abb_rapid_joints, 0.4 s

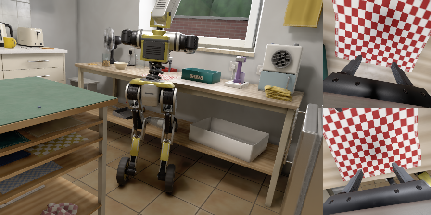R joints 81 0 -91 85 76 -90 108, 408 73 835, 9 -4 -100, -39 -92 0, 83. L joints 81 1 -84 48 -101 89 24, 554 10 836, 0 0 -100, 39 92 0, 84. Torso joints 347. Base. Camera -1658 -289 1121, 95 13 -28, 16 -98 8
T_ROB_R: MoveAbsJ [81.2,0.3,-90.9,85.0,75.9,-90.1,107.9], vmax, fine, tool0;
T_ROB_R: g_MoveTo 83.3;
T_ROB_L: MoveAbsJ [80.9,0.9,-83.8,48.5,-100.7,88.7,24.1], vmax, fine, tool0;
T_ROB_L: g_MoveTo 83.8;
Set_torso [346.7];
Set_base [0.0,0.0,0.0];

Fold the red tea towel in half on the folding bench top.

T_ROB_R: MoveAbsJ [80.4,0.2,-91.5,84.9,75.2,-89.5,108.1], vmax, fine, tool0;
T_ROB_L: MoveAbsJ [80.4,0.8,-84.1,48.1,-101.0,88.0,24.0], vmax, fine, tool0;
Set_base [-0.1,-0.1,0.0];
